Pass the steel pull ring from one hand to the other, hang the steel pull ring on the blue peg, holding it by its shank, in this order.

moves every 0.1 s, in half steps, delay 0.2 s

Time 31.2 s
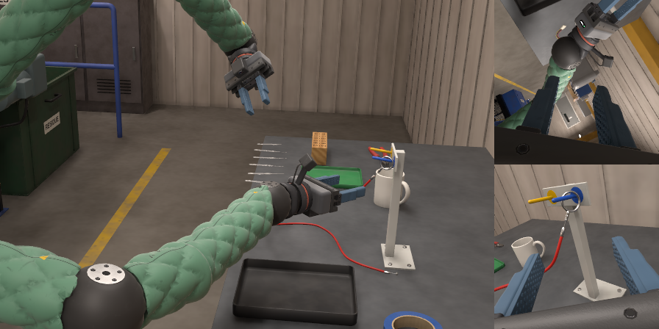C521 R560638582583503556556500417070e451625441 L509604613521552417576438480036e439510566

done
